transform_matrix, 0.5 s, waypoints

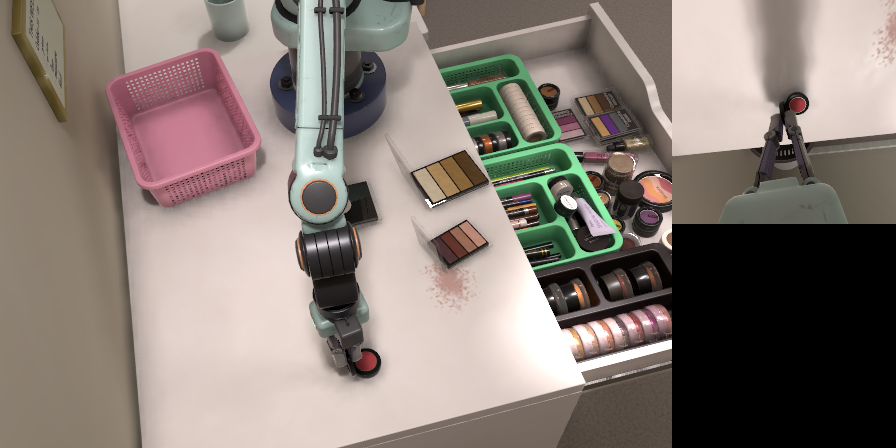R 434 91 52, 0 1 -100, -50 87 1, 4. Camera 791 193 799, -57 -15 -81, -15 99 -8
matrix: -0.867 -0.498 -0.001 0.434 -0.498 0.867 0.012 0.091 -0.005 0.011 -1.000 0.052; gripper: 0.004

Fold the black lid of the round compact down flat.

matrix: -0.867 -0.459 0.193 0.426 -0.498 0.800 -0.334 0.106 -0.001 -0.386 -0.923 0.050; gripper: 0.000
